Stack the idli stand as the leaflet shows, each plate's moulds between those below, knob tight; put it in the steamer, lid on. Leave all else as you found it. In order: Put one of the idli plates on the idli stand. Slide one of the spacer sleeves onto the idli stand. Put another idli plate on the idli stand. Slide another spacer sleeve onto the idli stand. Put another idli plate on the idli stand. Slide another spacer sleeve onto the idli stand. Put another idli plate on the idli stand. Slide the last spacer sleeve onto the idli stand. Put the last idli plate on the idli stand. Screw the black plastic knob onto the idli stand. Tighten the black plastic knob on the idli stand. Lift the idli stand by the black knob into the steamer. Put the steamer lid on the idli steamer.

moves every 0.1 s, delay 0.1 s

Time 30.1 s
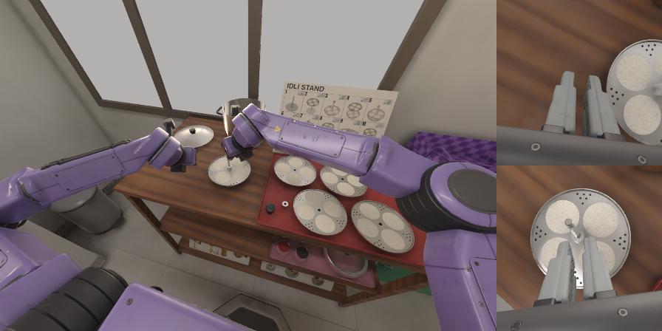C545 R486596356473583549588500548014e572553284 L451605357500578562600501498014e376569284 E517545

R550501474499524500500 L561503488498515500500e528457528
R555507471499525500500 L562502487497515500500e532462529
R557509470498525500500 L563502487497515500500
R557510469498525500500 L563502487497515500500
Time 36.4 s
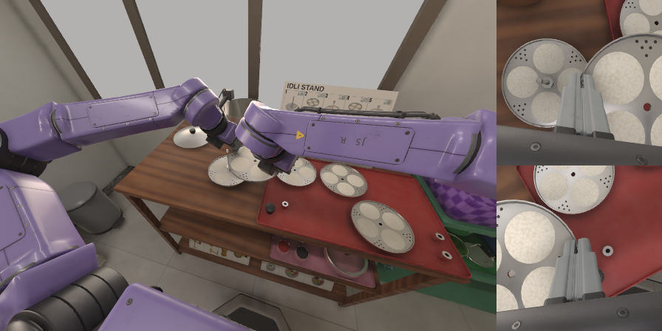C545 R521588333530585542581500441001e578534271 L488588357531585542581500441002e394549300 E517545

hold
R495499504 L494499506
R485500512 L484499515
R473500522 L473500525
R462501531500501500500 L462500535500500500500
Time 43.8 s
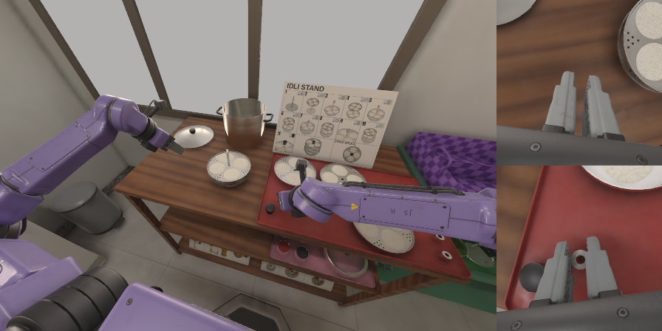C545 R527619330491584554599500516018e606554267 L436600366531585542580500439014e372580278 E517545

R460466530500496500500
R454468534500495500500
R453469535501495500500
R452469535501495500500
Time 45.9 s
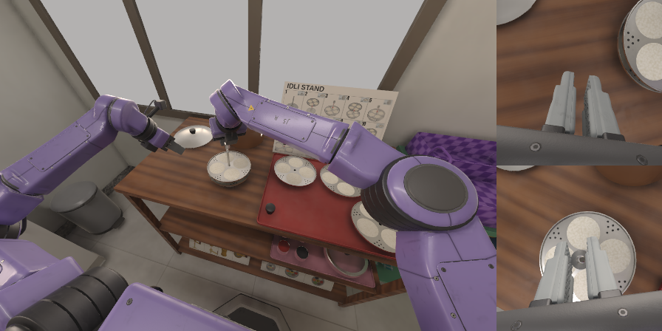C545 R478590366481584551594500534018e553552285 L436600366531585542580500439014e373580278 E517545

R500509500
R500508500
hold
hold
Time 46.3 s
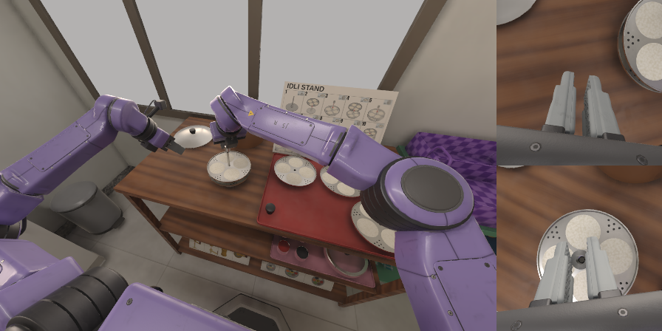C545 R478593366481584551594500534018e554553285 L436600366531585542580500439014e373580278 E517545

hold
hold
R500510499
R500520499
R500532500
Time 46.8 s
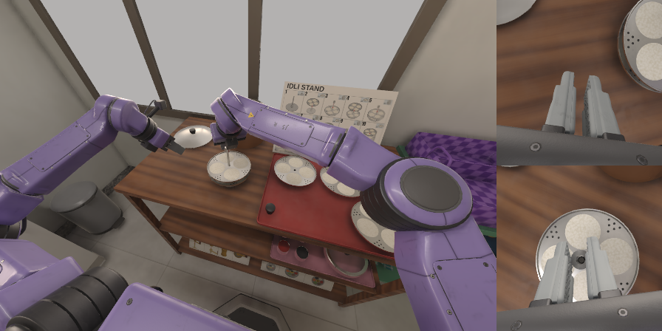C545 R478595366482584551594500534018e554553286 L436600366532585542580500439014e373580278 E517545

R500537500
R500537500
R500533500
R501525500
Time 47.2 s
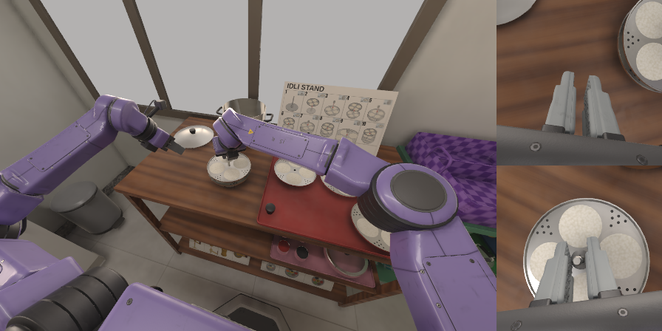C545 R478607366482584551594500533018e556559288 L436600366531585542580500439014e373580278 E517545

R501517500500500500513
hold
R500504500
hold
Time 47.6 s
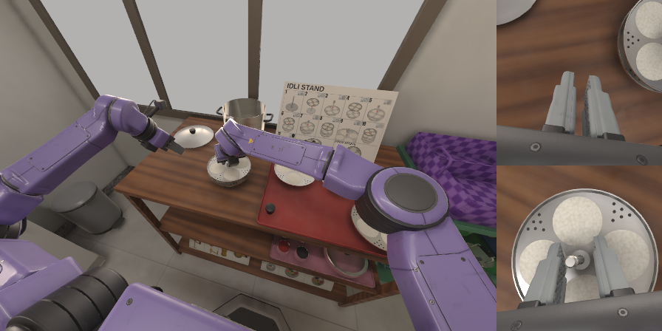C545 R478612366482584551594500533031e556561288 L436600366531585542580500439014e373580278 E517545

hold
hold
R501488495 L511497500500496500500
R503474490 L524493500501493500500
R507457482 L541488499501489500500
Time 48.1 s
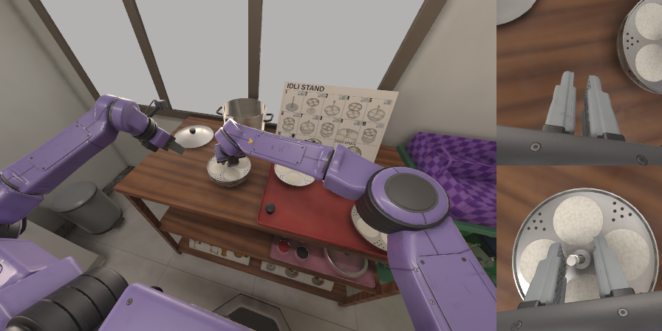C545 R478609364482584551594500534031e557559288 L439599366530585543582500442014e373578279 E517545

R514450478500500500482 L553484498502486500500
R530458484 L560483497502483499500
R547475494500501500500 L563483498502482499500
R561494505500502500500 L564484498502482499500
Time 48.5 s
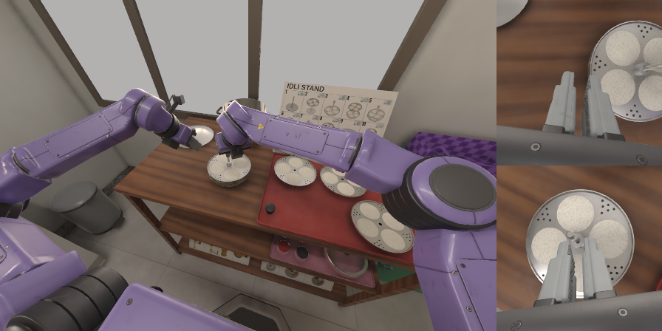C545 R486595360482583552594500533013e566551285 L456594366522584549590501457014e379564289 E517545

R568507510501502500500 L566486498501482499500
R570514513501502500500 L567489498502482499500
R570517513501502500500 L566495497502482499500e558461535
R569518513 L565503497502482499500
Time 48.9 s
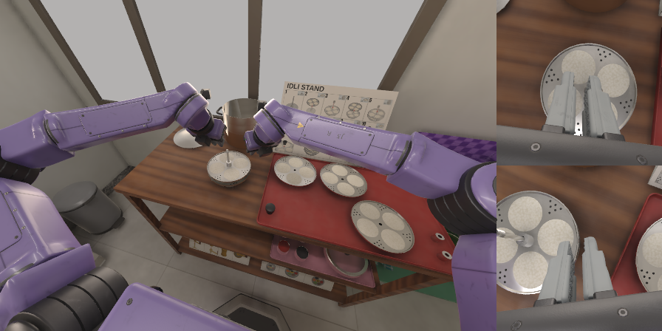C545 R508598363483583553595500531013e583553281 L477590366512584554597501477014e395548300 E517545

R569518513501502500500 L563512497502482499500
R569518513 L561522498502482499500
R569518513501503500500 L559529498502482499500
R569518513 L557533498502483499500
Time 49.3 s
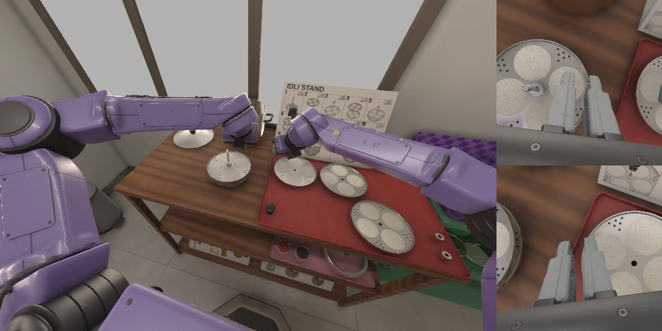C545 R530604368483582554596500529013e596558276 L497596365501582557600501497014e417542310 E517545

R569517513501502500500 L556535497502483499500
R568517513501502500500 L554534497502483499500
R565516512501502500500 L551533497501483499500
R555514510 L543528498501486499500
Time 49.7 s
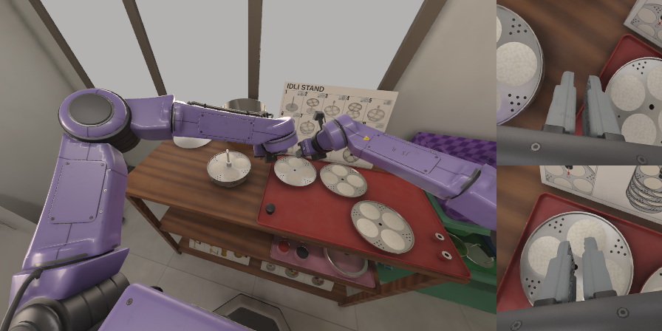C545 R552610372484582556596500527013e606563271 L515607364490582557599500517014e441543316 E517545

R542511508501502500500 L532522498501489499500
R525506505 L519513499
hold
hold
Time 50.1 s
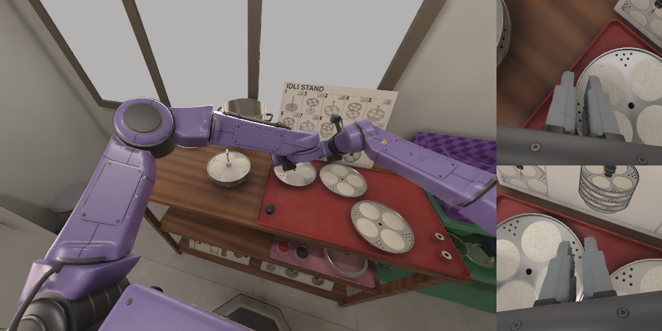C545 R562613374485581556597500526013e609565269 L524613364485581556597500526014e451547317 E517545

hold
hold
R500510500 L499510500
R499520500 L499520500
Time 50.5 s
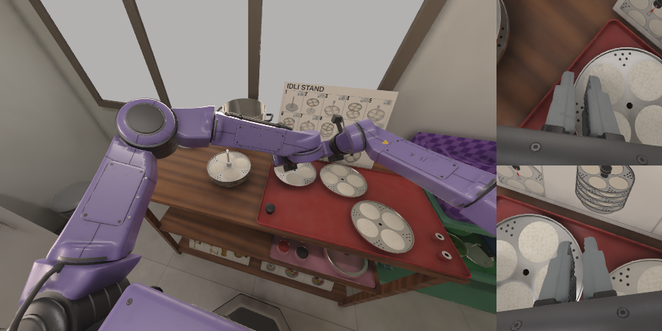C545 R563613375485581557597500526013e609566269 L524613364485581557597499526014e452547317 E517545

R499526500 L498525500500500501500
R499524500 L499523501
R499520499 L499519500
R500515499 L500515500
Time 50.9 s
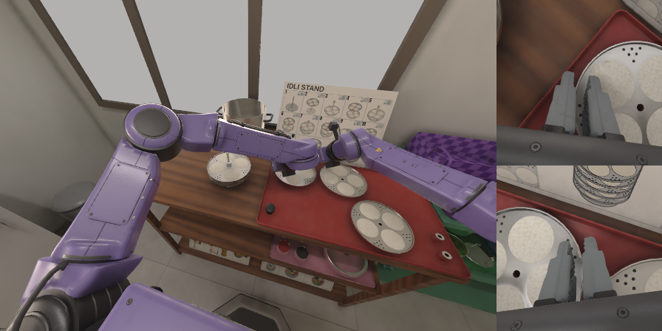C545 R563621374485581557597500526013e609569269 L524621364484581556597500526014e453551318 E517545

R500510499 L500510500
hold
R500502500
R500501500500499500486 L500501500500500500486
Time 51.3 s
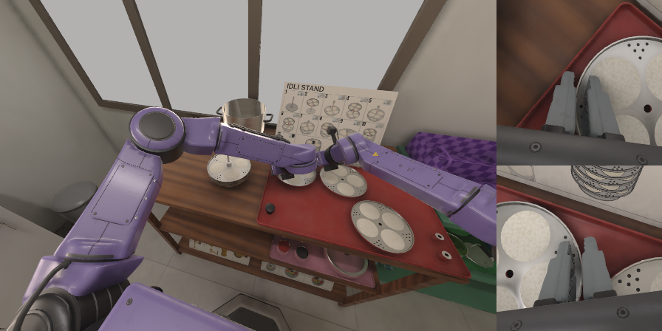C545 R563623374485581557597500526013e610570269 L524623364485581557597500526014e454552319 E517545

hold
L499501500
hold
hold
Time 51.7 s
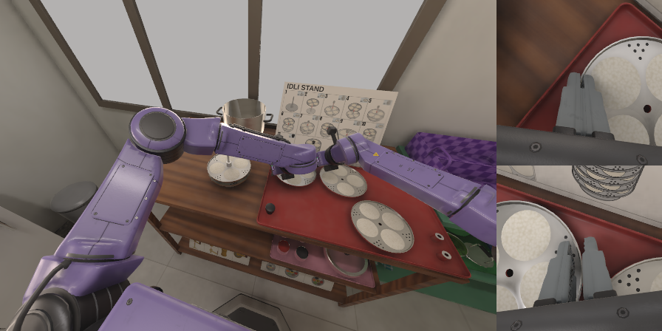C545 R563623374484581557596500527002e610570269 L524623364485581557596500526002e454552319 E517545

hold
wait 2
R500488501 L498488499
R497475500500502500500 L495475499
R487461498500504500500 L484462500500503500500
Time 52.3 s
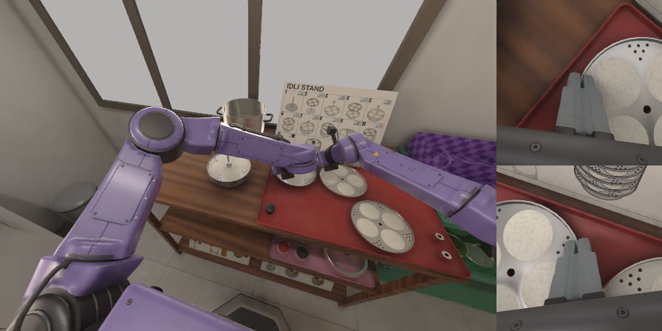C545 R562622374484581556596500527001e610570269 L523622364485581557596500526002e454552319 E517545

R475456493500506500500 L472456499500506500500
R464456490500508500500 L460456499500508500500
R458458489500509499500 L454459499499509500500
R456459489501510499500 L453461499499509500500
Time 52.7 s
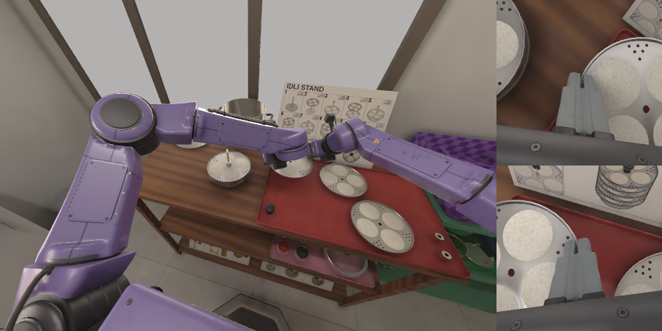C545 R554609372487581557598501521001e607563270 L515609364488581558598500520002e444545317 E517545

R456460489501510499500 L453462499499509500500
R456460488501510500500 L453462499500509500500
R457461488501509500500 L454463499500508501500
R462466490501508500500 L460468499500507501500
